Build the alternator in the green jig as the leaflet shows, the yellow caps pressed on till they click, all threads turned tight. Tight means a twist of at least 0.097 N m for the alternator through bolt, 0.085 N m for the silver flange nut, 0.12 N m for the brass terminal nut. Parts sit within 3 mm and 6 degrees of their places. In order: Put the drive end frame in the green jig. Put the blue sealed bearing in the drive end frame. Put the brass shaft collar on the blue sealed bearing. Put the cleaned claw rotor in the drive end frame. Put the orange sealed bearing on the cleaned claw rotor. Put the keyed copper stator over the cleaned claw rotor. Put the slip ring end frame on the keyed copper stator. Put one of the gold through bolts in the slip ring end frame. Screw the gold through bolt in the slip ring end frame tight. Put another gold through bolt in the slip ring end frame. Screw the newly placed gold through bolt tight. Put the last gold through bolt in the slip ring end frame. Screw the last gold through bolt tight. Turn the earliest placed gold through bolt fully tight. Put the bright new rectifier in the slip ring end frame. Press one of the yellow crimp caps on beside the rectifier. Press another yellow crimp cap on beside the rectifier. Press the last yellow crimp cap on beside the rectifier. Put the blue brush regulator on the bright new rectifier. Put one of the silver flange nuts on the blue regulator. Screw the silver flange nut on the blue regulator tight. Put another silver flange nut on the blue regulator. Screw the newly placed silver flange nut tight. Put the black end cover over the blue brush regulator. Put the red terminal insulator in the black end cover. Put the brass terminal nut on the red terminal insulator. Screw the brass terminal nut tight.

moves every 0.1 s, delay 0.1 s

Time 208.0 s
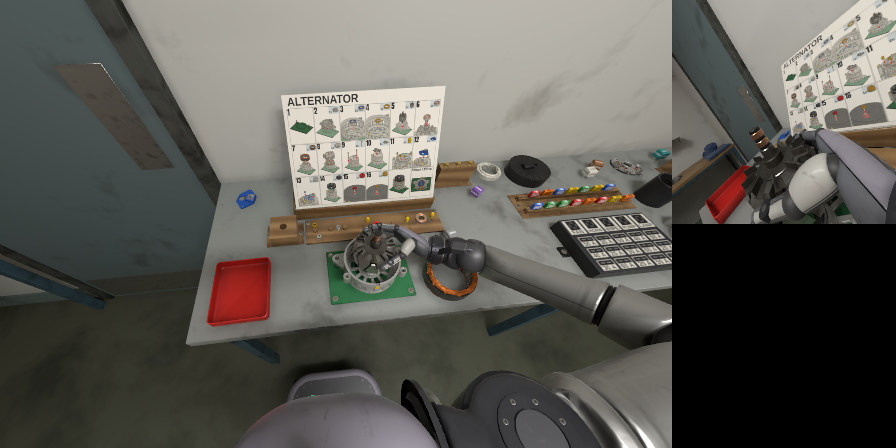C555 R526621318408517463463499593081t508496604i515593600m501593604r488594600e611580258 E494554

R500504499
R500504499
R500504499
R499504499
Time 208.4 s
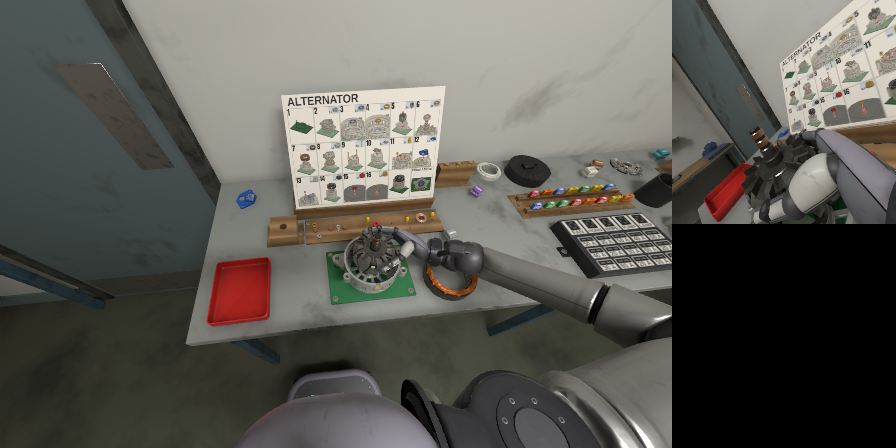C555 R527624318408517463463499593081t508496604i515593600m501593604r488594600e611581259 E494554

R499504499
R499504499
R499504499t511563484m502475501
R499504499
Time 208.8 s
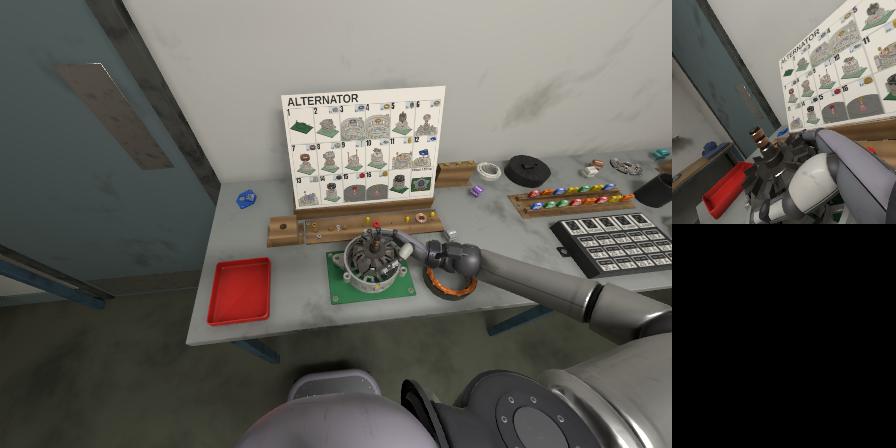C555 R527626318408517463463499593081t508496604i515593600m501593604r488594600e610581260 E494554

R499504499
R499504498
R499503498
R499501498
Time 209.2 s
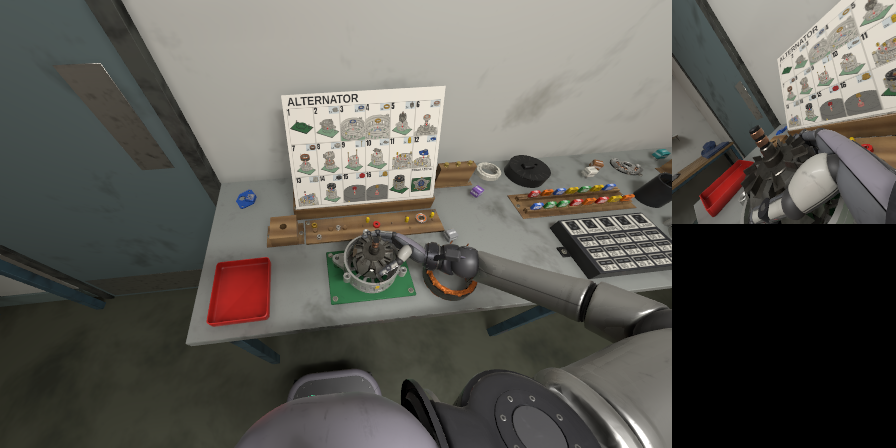C555 R527629318408517463463499593081t510496604i515594600m501593604r488594600e610582262 E494554

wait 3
R499497499
Rt506563483
R499497499500500500500
hold
R499500499t503541497i500478505m502485502r500493502
R499501499t500507501i500496501m500497500r500499500
